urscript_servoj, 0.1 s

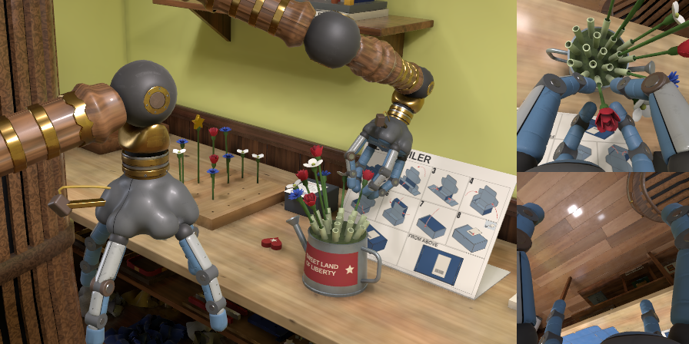R joints 66 61 -97 130 63 -103 -27, 497 -233 327, 0 0 -100, 0 100 0, 195, tips 0 -110 179, 109 0 179, 0 109 179, -109 0 179. L joints 11 71 105 71 -86 -103 -43, 487 594 217, -22 -52 -83, -67 -54 52, 37, tips 0 28 179, 29 0 179, 0 -29 179, -29 0 179. Torso joints 581. Camera 1037 -911 816, -46 82 -34, 87 49 2
servoj([1.1532, 1.0586, -1.7013, 2.2762, 1.0912, -1.8039, -0.4710]) # right
rq_move(0) # right
set_thumb([0.000, -0.110, 0.179]) # right
set_index([0.109, 0.000, 0.179]) # right
set_middle([0.000, 0.109, 0.179]) # right
set_ring([-0.109, 0.000, 0.179]) # right
servoj([0.1846, 1.2318, 1.8275, 1.2467, -1.5088, -1.7980, -0.7531]) # left
rq_move(206) # left
set_thumb([0.000, 0.028, 0.179]) # left
set_index([0.029, 0.000, 0.179]) # left
set_middle([0.000, -0.029, 0.179]) # left
set_ring([-0.029, 0.000, 0.179]) # left
set_torso([0.581])

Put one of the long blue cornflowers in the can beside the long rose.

servoj([0.1919, 1.2436, 1.8381, 1.2186, -1.5202, -1.7888, -0.7285]) # left
set_thumb([0.000, 0.029, 0.179]) # left
set_index([0.030, 0.000, 0.179]) # left
set_middle([0.000, -0.028, 0.179]) # left
